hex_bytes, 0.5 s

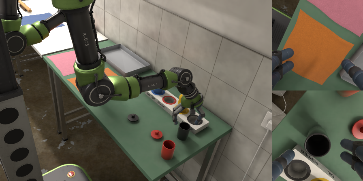R 277 743 803, 0 100 0, -100 -1 5, 74, tips 0 -46 145, 12 45 146, -12 45 147. L -212 623 1229, 0 100 0, 46 0 89, 77, tips 0 48 146, 12 -47 147, -12 -47 147. Base. Camera 845, 5 59 80, 100 -8 0

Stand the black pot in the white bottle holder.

7FE7F79EB80A8098008FE8008628008007A38008007A580080080080080080080061C800800800800800800800800800800800800
